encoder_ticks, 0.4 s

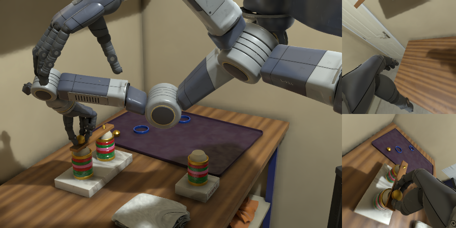R joints 29 56 -15 43 -23 -113 108, 495 -512 156, -1 0 -100, -72 -69 0, 21, tips 15 29 124, 24 64 125, 5 64 125, -10 43 56, -22 42 51. L joints -66 95 44 75 -77 -98 -6, 513 -39 508, 0 0 -100, -100 0 0, 96, tips 15 12 123, 21 -106 124, 4 -106 125, -13 -107 122, -28 -104 102. Torso joints 710. Base. Camera 571 643 721, -27 -88 -40, -95 30 -1
2379,2681,1879,2541,1785,765,3275,21,15,29,124,24,64,125,5,64,125,-10,43,56,-22,42,51,1301,3128,2552,2900,1174,928,1985,96,15,12,123,21,-106,124,4,-106,125,-13,-107,122,-28,-104,102,710,0,0,2048

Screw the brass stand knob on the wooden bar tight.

2378,2678,1878,2550,1785,759,3274,6,17,41,120,23,57,123,6,60,123,-10,43,56,-22,41,51,1301,3128,2552,2902,1174,927,1984,96,15,12,123,21,-106,124,4,-106,125,-13,-107,122,-28,-104,102,710,0,0,2048
